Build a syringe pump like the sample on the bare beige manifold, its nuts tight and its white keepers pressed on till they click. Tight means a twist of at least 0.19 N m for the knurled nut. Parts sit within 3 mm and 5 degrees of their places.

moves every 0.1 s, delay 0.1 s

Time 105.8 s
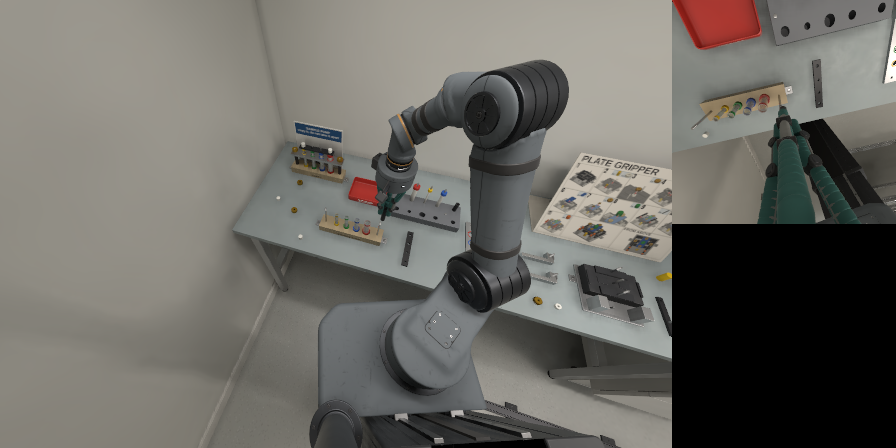C558 R540661364500600500598500521013e556548324

R499502501
hold
R500501500
hold
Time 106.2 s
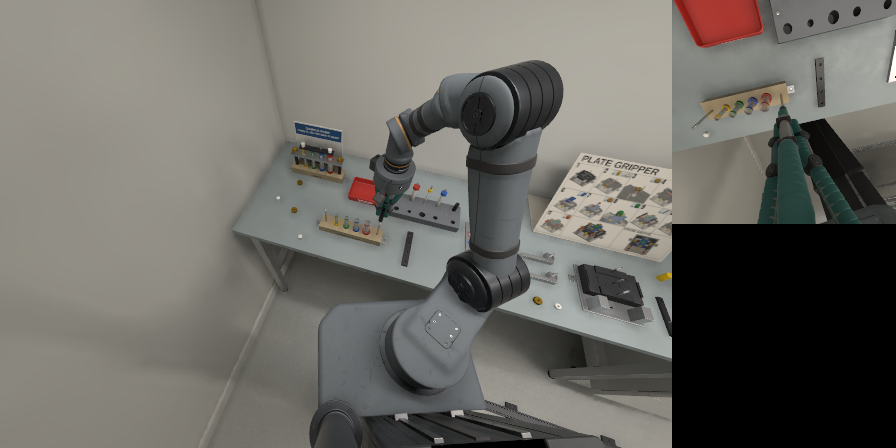C558 R539662364500600500598500521013e556548325

hold
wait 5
R501502499
R501504499
R500504499
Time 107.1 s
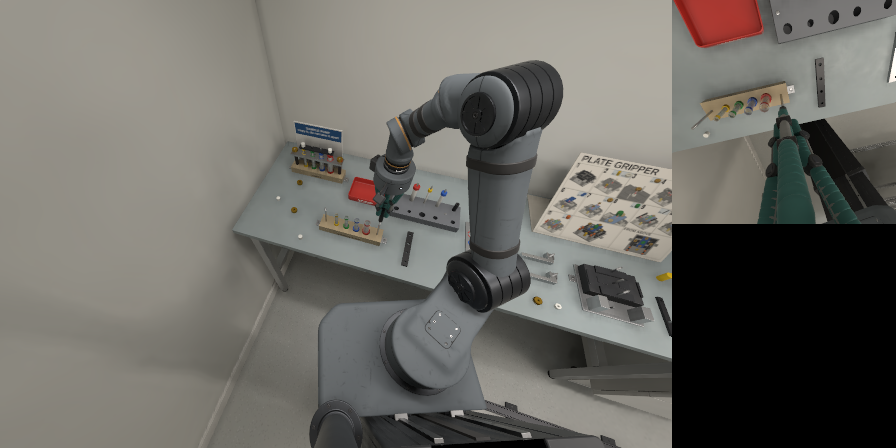C558 R540663364500600500598500521013e555548325

R500504500
R500504500
R500504500
R500503500
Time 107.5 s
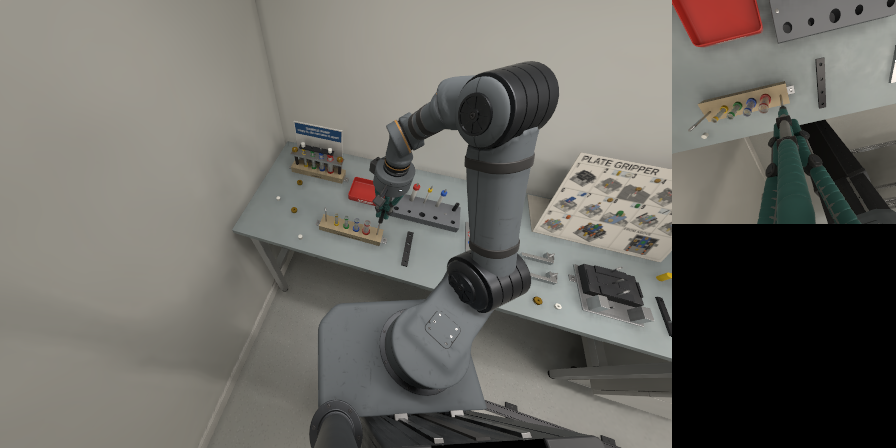C558 R539665364500600499598500521013e555549326

R500503500
hold
hold
hold
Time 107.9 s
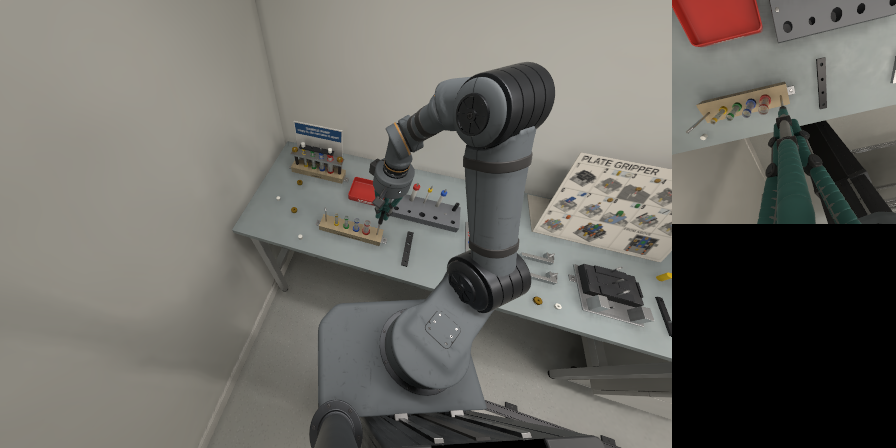C558 R539666364500600500598500521013e555549326

R500508500
R500516500
R500521500
R500524500
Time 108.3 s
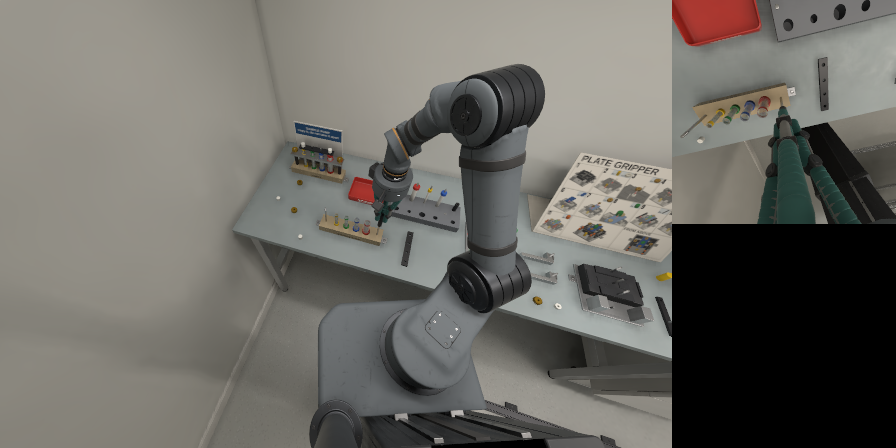C558 R539672364500600499598500521013e553552330

R500525500
R500525500
R500522500
R500518500
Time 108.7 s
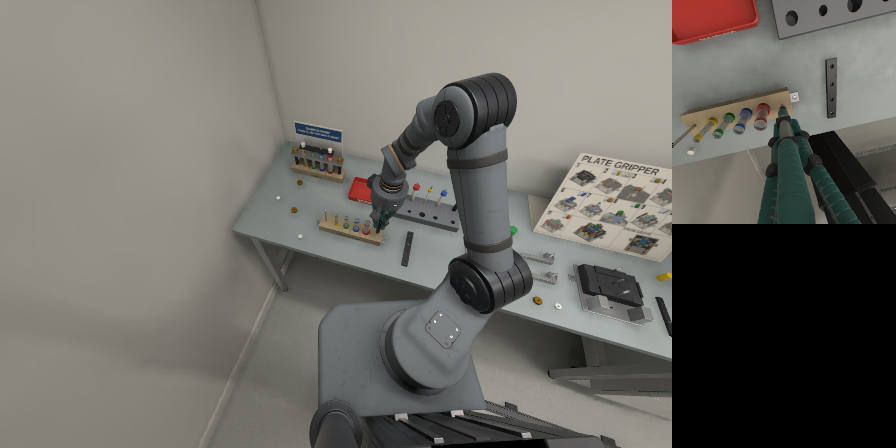C558 R539683364500600499598500521013e551558336

R500512499
R500506500501500500514
R500502500501500500508
hold
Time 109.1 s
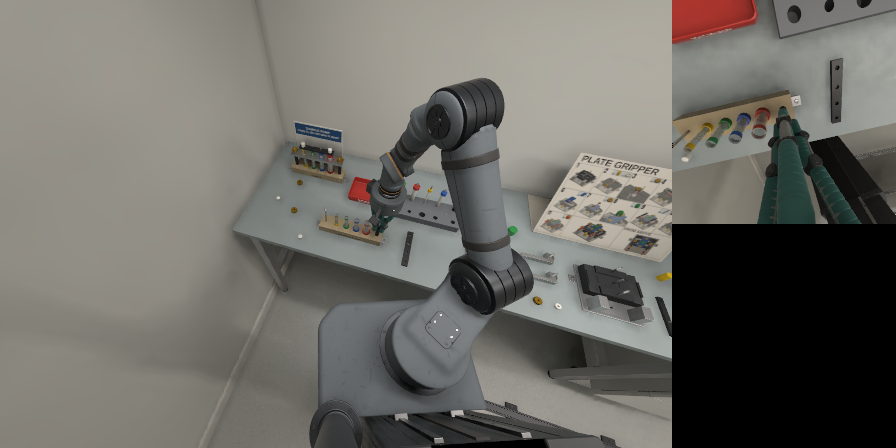C558 R539686364500600500598500521018e550560338

R500500500
hold
hold
R500490500
R500480500
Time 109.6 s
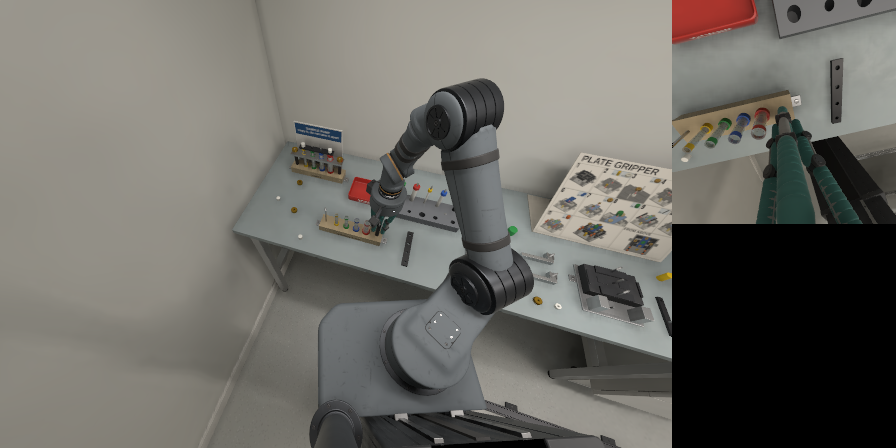C558 R539686364500600500598500521021e550560338

R500474500
R501473500499500500500
R502475501
R506478503500500500509
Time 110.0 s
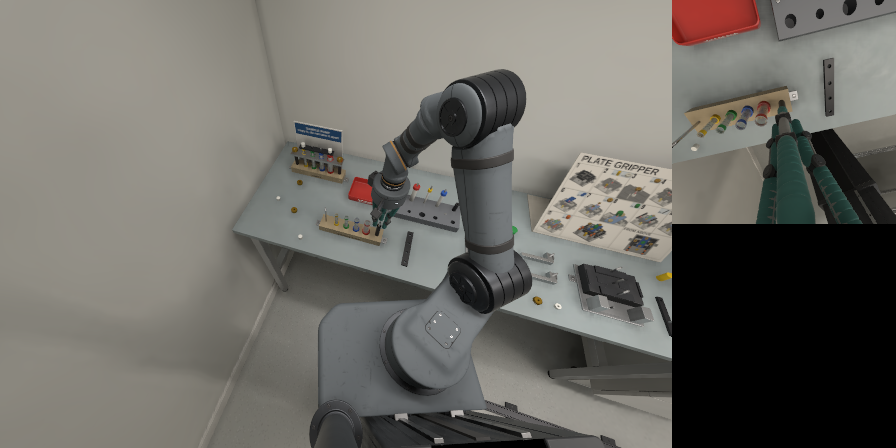C558 R540674364499600500598501521021e553552331

R518479507
R531479512
R542485517
R548492520
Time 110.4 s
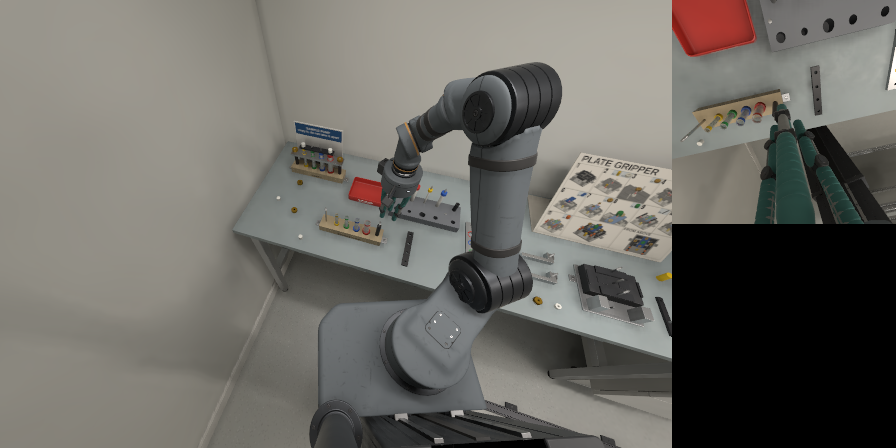C558 R550665368499600500598501521030e562549327

R550497520e527509506
R551500520
R551502520
R550503520
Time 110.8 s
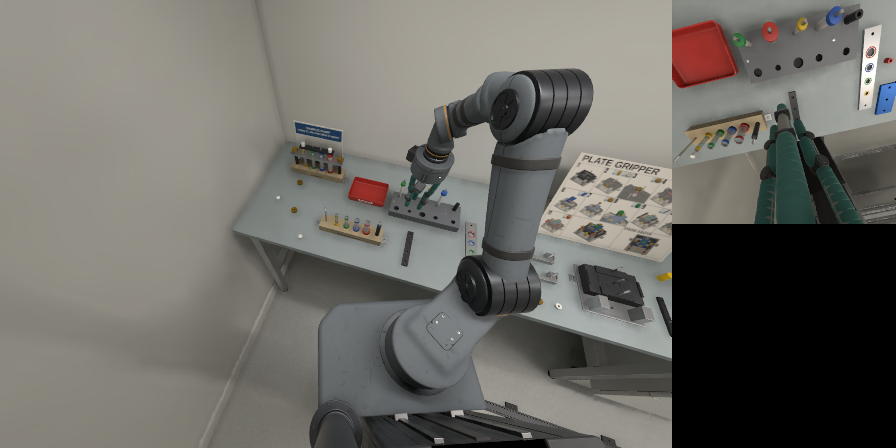C558 R572664376499600500598501521030e574553331

R549504520
R550505520
R550508520
R549512520
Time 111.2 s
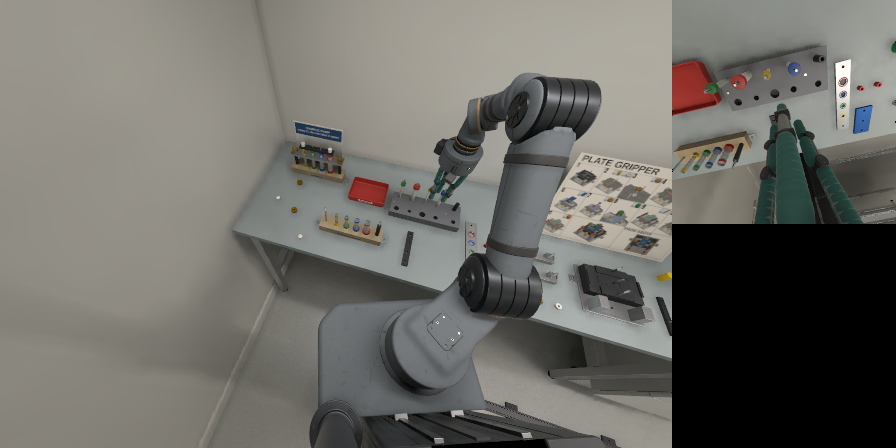C558 R594666385499600499598501521030e585561338

R547518520
R542524518
R531528513501500498500
R519529508
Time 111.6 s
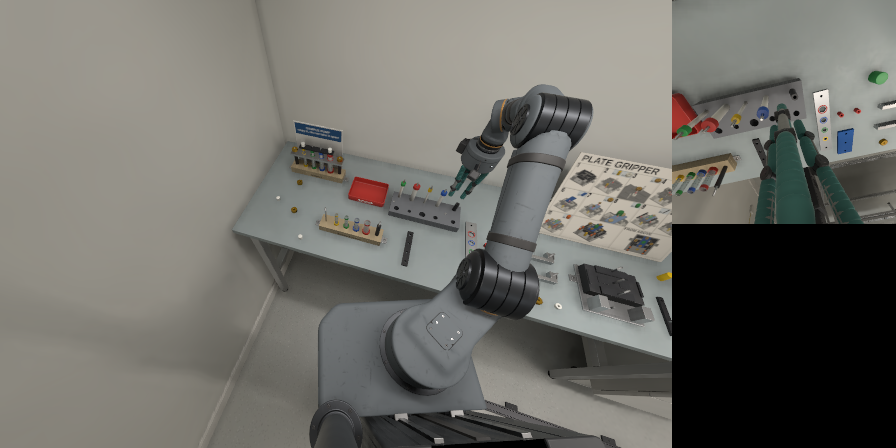C558 R612673391498600499598502521030e594570344

R508523505
R502514503
R499507501
hold
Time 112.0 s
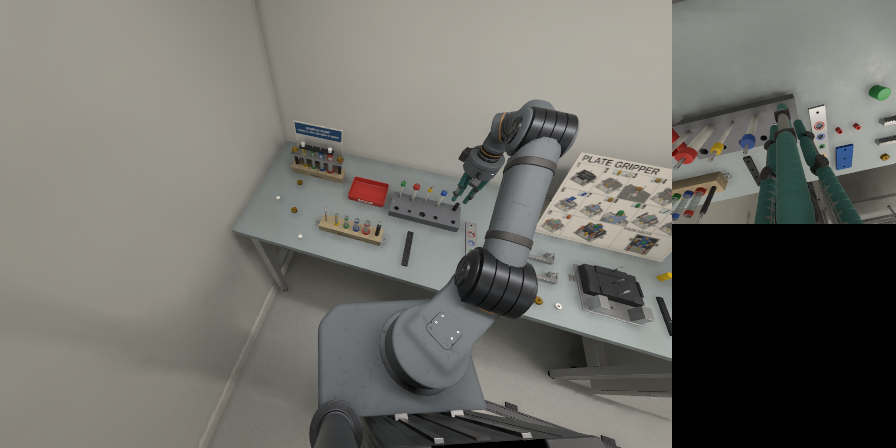C558 R617683393500600499598500521030e597578348

R499501500
hold
hold
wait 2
R501502495
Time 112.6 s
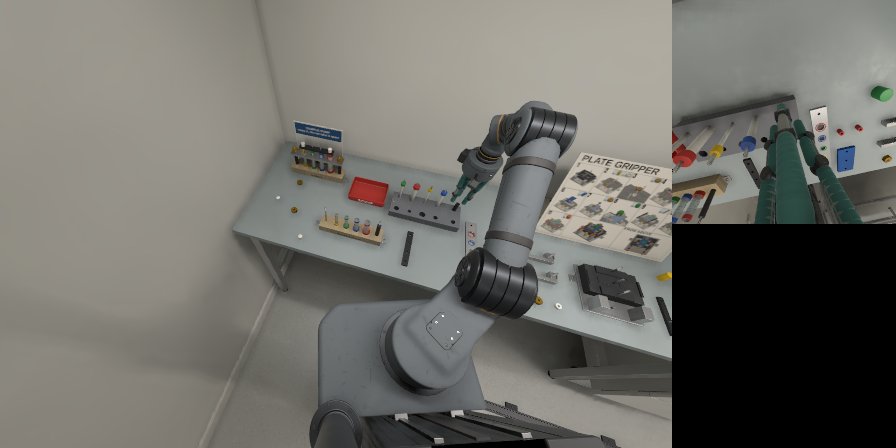C558 R617684394500600500598500521030e597578348

R501506491
R501510492
R500514496
R499515500
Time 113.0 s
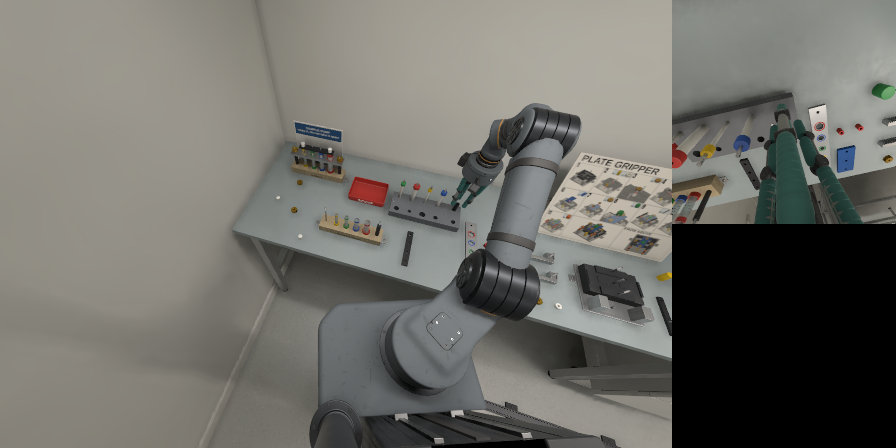C558 R617686391500600500598500521030e598578347

R499514501
R500509500
hold
R501500500
